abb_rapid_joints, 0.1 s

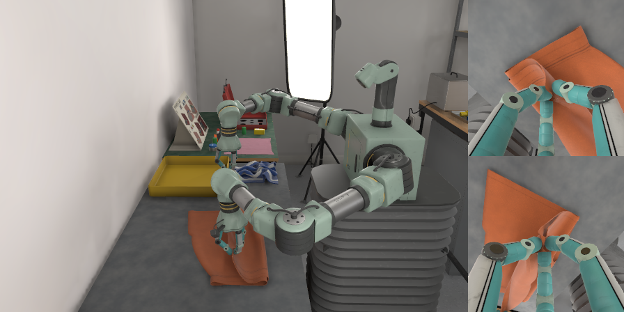R joints 102 36 -96 92 -117 110 19, 536 -199 905, 0 0 -100, -100 0 0, 4, tips 0 -14 145, 9 1 146, -7 1 146. L joints 78 39 -76 97 -138 125 14, 495 212 808, -10 0 -100, 99 0 -10, 7, tips 0 17 145, -1 1 144, -14 -8 144. Torso joints 248. Base. Camera 440 1270 1542, 5 -93 -37, -100 -5 -2
T_ROB_R: MoveAbsJ [102.1,36.4,-96.2,91.8,-116.5,110.4,19.3], vmax, fine, tool0;
T_ROB_R: g_MoveTo 4.3;
T_ROB_R: Set_thumb [0.0,-14.2,145.2];
T_ROB_R: Set_index [9.4,1.4,145.9];
T_ROB_R: Set_middle [-6.6,1.3,146.2];
T_ROB_L: MoveAbsJ [77.6,39.2,-75.9,97.5,-138.1,125.0,13.6], vmax, fine, tool0;
T_ROB_L: g_MoveTo 6.6;
T_ROB_L: Set_thumb [0.0,17.1,144.9];
T_ROB_L: Set_index [-0.5,0.5,143.8];
T_ROB_L: Set_middle [-14.2,-7.5,144.0];
Set_torso [248.4];
Set_base [0.0,0.0,0.0];

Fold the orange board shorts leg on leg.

T_ROB_R: MoveAbsJ [99.6,33.7,-96.7,85.0,-117.3,107.6,16.6], vmax, fine, tool0;
T_ROB_R: g_MoveTo 21.1;
T_ROB_R: Set_thumb [0.0,6.3,132.6];
T_ROB_R: Set_index [-20.9,-12.4,122.2];
T_ROB_R: Set_middle [21.9,-12.9,121.7];
T_ROB_L: MoveAbsJ [77.6,37.4,-77.3,92.2,-137.0,124.8,10.6], vmax, fine, tool0;
T_ROB_L: g_MoveTo 11.2;
T_ROB_L: Set_thumb [0.0,-2.6,134.4];
T_ROB_L: Set_index [-23.6,13.9,122.6];
T_ROB_L: Set_middle [9.9,5.5,127.9];
